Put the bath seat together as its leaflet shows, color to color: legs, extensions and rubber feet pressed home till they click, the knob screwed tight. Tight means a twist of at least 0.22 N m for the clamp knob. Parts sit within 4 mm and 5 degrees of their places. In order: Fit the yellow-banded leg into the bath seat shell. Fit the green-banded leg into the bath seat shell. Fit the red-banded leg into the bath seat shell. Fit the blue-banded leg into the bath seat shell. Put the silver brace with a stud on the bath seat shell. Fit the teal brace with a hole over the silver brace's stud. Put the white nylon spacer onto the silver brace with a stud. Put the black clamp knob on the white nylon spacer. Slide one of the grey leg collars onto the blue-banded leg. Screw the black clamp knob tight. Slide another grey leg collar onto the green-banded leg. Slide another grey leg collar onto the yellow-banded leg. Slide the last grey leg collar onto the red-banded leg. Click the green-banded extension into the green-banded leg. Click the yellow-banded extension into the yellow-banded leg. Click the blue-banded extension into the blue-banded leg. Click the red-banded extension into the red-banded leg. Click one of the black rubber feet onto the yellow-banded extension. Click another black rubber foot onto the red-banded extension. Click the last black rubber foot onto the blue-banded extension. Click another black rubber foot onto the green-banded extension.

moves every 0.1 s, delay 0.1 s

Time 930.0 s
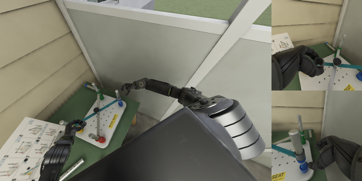C556 R482657356451579463441500581049t512509604i520570606m505569605r492534555l482533550e577602312 L425640293532576557587499451027t514481604i520441605m505441605r491464547l482465543e429615184

L514481571500503500500
L510483572
L507484572500503500500
L502486573e499500578
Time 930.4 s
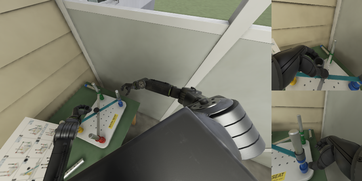C556 R482657356451579463441500581049t512509604i520570606m505569605r492534555l482533550e577602312 L429635315534576555586499449027t514481604i520441605m505441605r491464547l482465543e430621208

L499488573500502500500e498493576
L494489573500502501500
L489491572
L485493571500501500500e489472568
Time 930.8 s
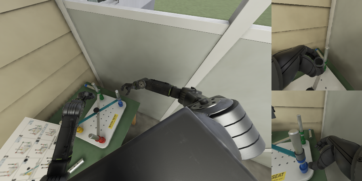C556 R482657355451579463441500581049t512509604i520570606m505569605r492534555l482533550e577602312 L429631338535577554584499446027t514481604i520441605m505441605r491464547l482465543e430618231

L481494567500501500500t500481495e482464563
L479496556e479463553
L479497543e486468541
L484498526e492479526
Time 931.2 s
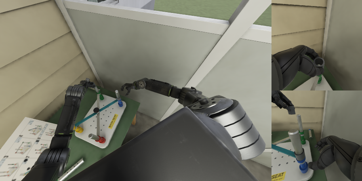C556 R482657355451579463441500581049t512509604i520570606m505569605r492534555l482533550e577602311 L424630358536577553583499445027t513481604i520441605m505441605r491464547l482465543e424608248

hold
hold
hold
R500499499
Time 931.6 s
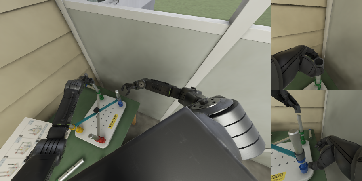C556 R482657355450579463441500581049t512509604i520570606m505569605r492534555l482533550e577602311 L421630363536577553584499445027t513481604i520441605m505441605r491464547l482465543e424605251

hold
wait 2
L500502499
L500505499500501501500
L500508499
